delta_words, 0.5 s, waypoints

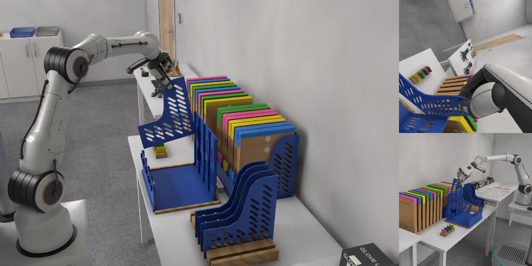R -135 525 1628, 49 84 22, -33 -5 94, 0, tips 21 57 176, 33 77 178, 9 76 178, -14 61 79, -31 60 72. Base. Camera 958, 0 42 91, 100 0 0

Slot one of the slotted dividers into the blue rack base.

R right 5 down 8 tipaway 0t500518493i499492497m499490496r500500500l501500501 B500500500
